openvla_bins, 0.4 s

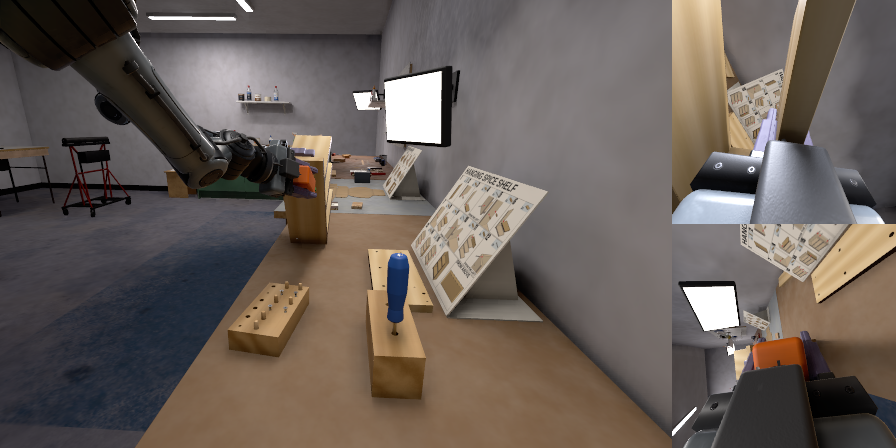R -60 -93 741, 62 14 77, -4 99 -15, 46. L -77 -203 1009, 100 3 -5, -1 -72 -70, 22. Base. Camera 1227, 2 -96 -28

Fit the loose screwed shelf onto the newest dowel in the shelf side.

161 139 86 71 126 130 98 124 151 73 183 129 125 0 128 128 128
